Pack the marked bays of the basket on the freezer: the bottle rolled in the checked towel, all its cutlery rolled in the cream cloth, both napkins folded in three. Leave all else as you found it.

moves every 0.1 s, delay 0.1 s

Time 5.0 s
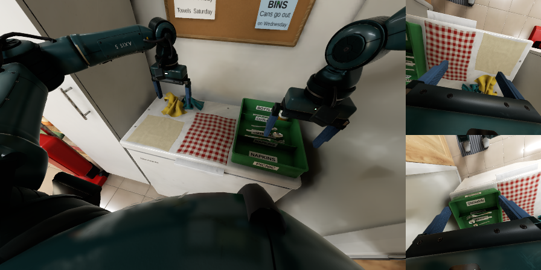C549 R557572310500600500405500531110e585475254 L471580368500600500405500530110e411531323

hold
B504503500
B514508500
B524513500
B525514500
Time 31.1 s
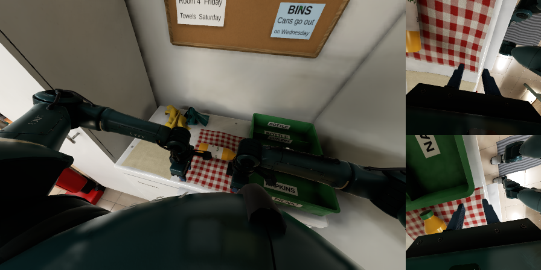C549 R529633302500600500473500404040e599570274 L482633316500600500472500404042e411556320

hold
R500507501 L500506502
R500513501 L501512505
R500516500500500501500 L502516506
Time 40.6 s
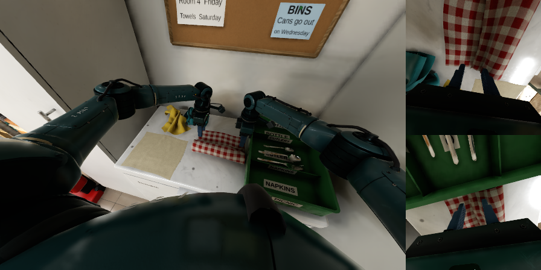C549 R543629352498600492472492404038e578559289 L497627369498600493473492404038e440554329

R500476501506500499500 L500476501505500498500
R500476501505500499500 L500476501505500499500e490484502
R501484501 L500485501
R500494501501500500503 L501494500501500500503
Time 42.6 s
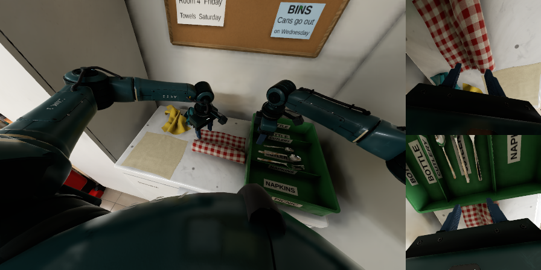C549 R559613345503600509473509404061e601553280 L501618357503599512419509442054e430547329

R509497495502500499500 L504501488503516501500
R509498494502500500503 L505501487503517501504
R508498494502500500500 L505501487504516502500
R508497494502500499503 L506501486505516502500
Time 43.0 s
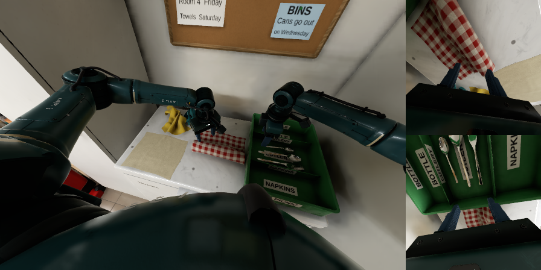C549 R562612343503599511473512405064e605553276 L503619352504599516409510460058e429546329

R508497494502500499500 L507502485505516502500
R508497493502500499503 L507503484505516502505
R507498493 L508503484505516503500
R507498493502500499503 L508503484505516503500
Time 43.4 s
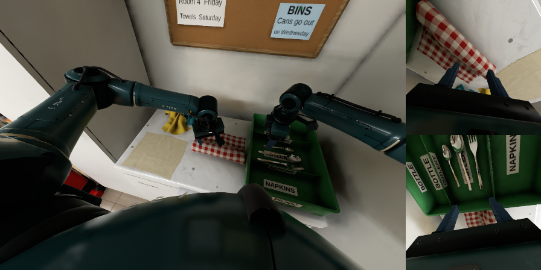C549 R565611340505599514473515405070e609552273 L506620346504597522402508483063e431546330

R507498494502500499500 L507503485505516503500
R506498494502500499503 L506504486505515502504
R505499495502500500500 L506504488505515502500
R504499496502500500503 L506505490505516502500
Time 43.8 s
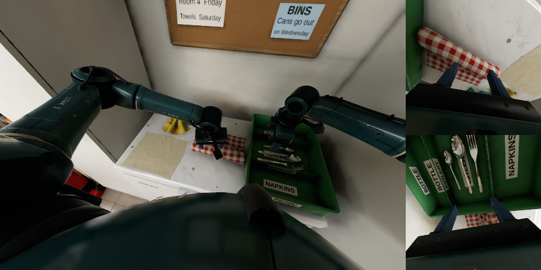C549 R567610338505598517473518405076e612552270 L509621340506596528400505506067e434546330

R504499497502500499500 L505505493505516503500
R503499498502500499500 L503506496504515503500
L501507498503510502500
R501500500500500500504 L501508500501504500503
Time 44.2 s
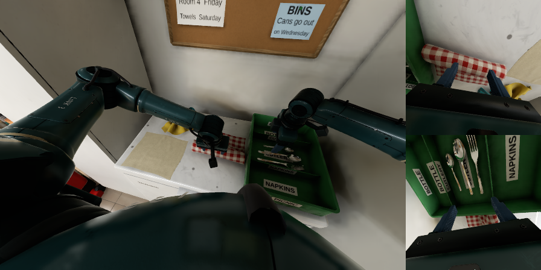C549 R569610337506598520473521406079e614552268 L510624338509594532403500526067e435547330

R501500500 L501511502500501500500
L501513504
R501500500 L501514506
L502513506
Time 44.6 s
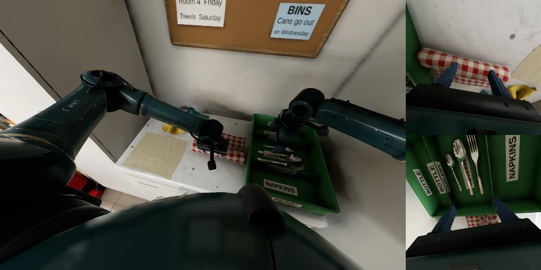C549 R569610337506598519473520406083e614552268 L511630340509594532404500527070e437549330

L501509504
hold
hold
hold
L500500501
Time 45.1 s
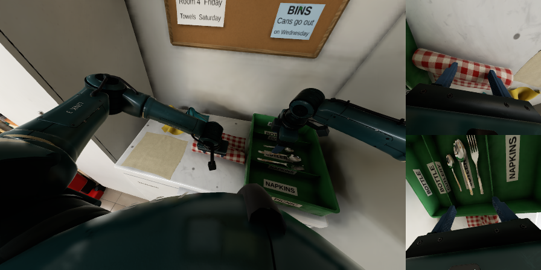C549 R569610337506598519473520406083e614552268 L511631341509594532404500527070e437551330

L500501501
L500502501
hold
L500502500
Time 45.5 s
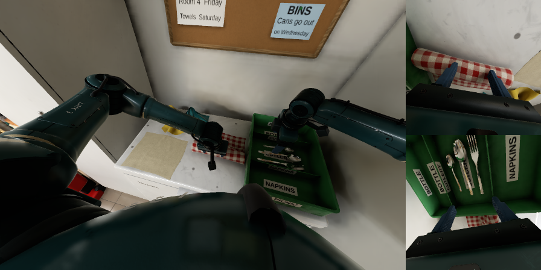C549 R569610337506598519473520406083e614552268 L511632341509594532404500527070e437551330

L500502500
L500502501
L501502501
L501502500
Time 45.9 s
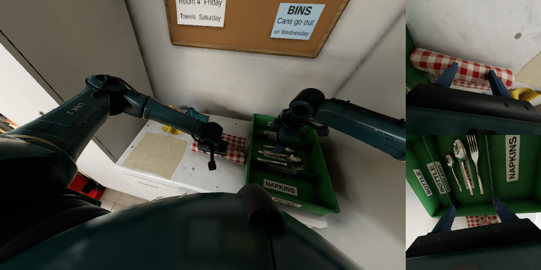C549 R569610337506598519473520406083e614552268 L511633341509594532404500527070e437551330

L500502500
hold
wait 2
L500501500
L500502501
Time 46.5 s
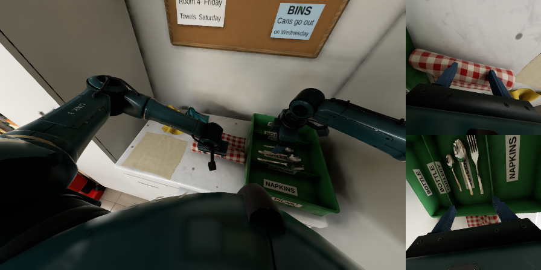C549 R569610337506598519473520406083e614552268 L511633341509594532404500527070e438552330

hold
L500502501
hold
hold
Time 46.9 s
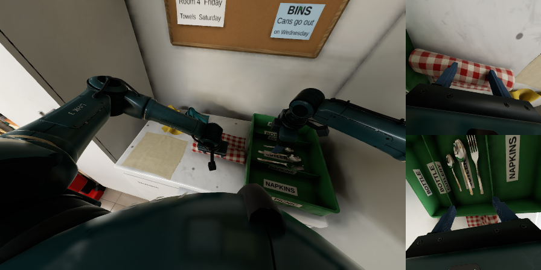C549 R569610337506598519473520406083e614552268 L511634342509594532404500527070e438552330

L501501500
hold
hold
hold
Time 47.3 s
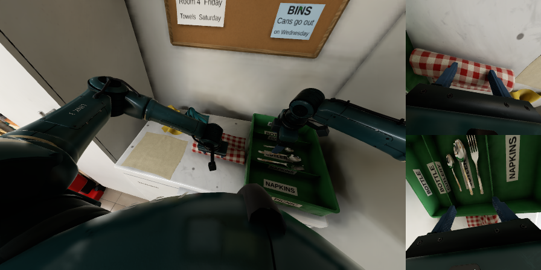C549 R569610337506598519473520406083e614552268 L511634342509594532404500527070e438552330

L500497500
L500494501501501500500
L500492501
L500494501
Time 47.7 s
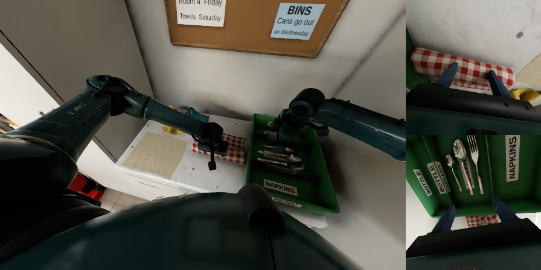C549 R569610337506598519473520406083e614552268 L511632342509594533404500528070e438551330

L501495503
L501496505
L502496508
L502497509
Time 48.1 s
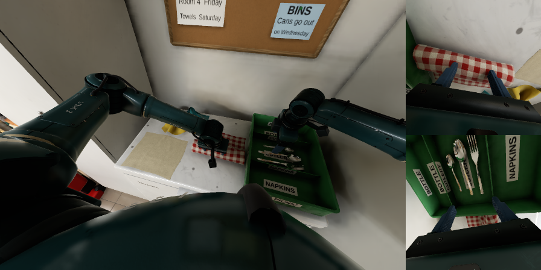C549 R569610337506598519473520406083e614552268 L512630344509594533404500528070e438550330

L502498506
hold
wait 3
L500501500
L500502500
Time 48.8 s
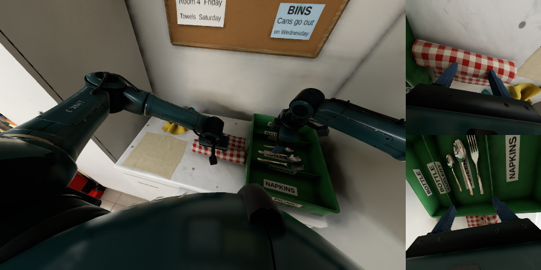C549 R569610337506598519473520406083e614552268 L512630345509594533404500528070e438550330

hold
L500502501
hold
L500502501
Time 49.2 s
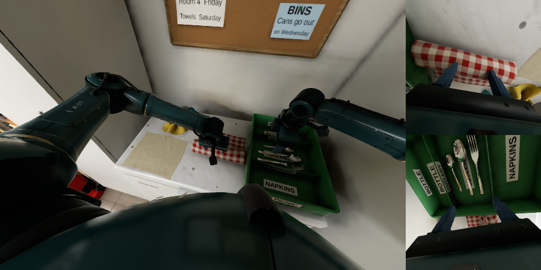C549 R569610337506598519473520406083e614552268 L512631345509594533404500528070e438550330

hold
L501502500
hold
hold
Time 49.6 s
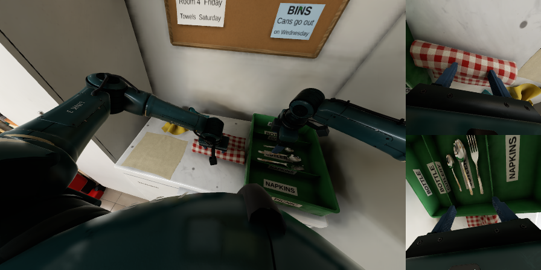C549 R569610337506598519473520406083e614552268 L512631346509594533404500528070e438550330

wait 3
L500501502
L501500505
L502500508
L503499509
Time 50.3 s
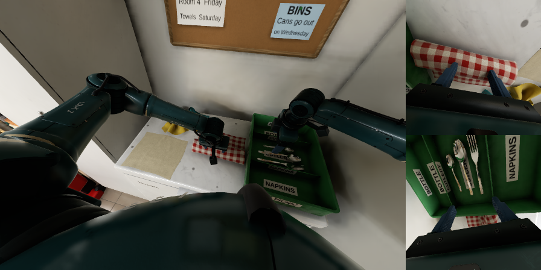C549 R569610337506598519473520406083e614552268 L513631347509594533404500528070e439550330

L502499508
L502499508
L502499509
L502499509
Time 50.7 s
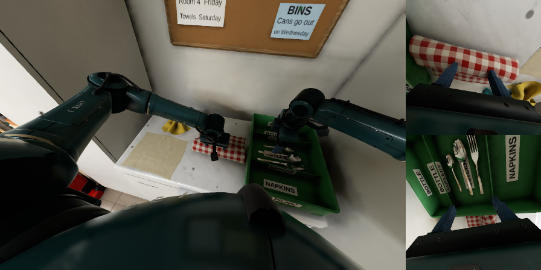C549 R569610337506598519473520406083e614552268 L514630351509594533404500528070e440550330

L502498508
L503498508
L503499509
L503500509
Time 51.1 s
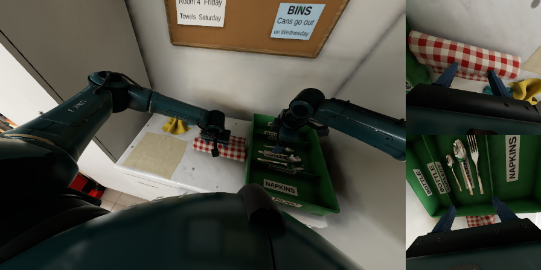C549 R569610337506598519473520406083e614552268 L515629354509594533404500528070e441549330

L503500508
L503500508
L502500508500500499500
L502500508
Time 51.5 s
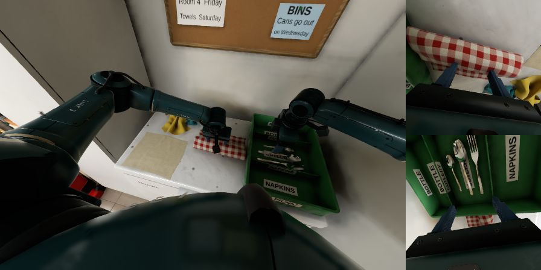C549 R569610337506598519473520406083e614552268 L516629357509594533404500528070e442549330

L502500509
L503500508
L502500508
L502500508
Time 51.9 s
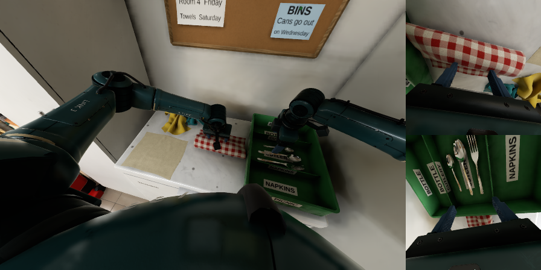C549 R569610337506598519473520406083e614552268 L517629360510594533404500528070e443549330

L502501508
L503502508
L503503509
L503503509
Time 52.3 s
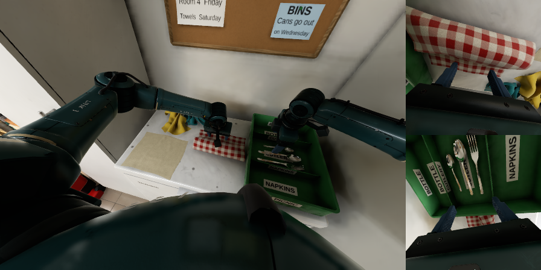C549 R569610337506598519473520406083e614552268 L518629364510594533404500528070e445550330

L502503507
hold
hold
hold
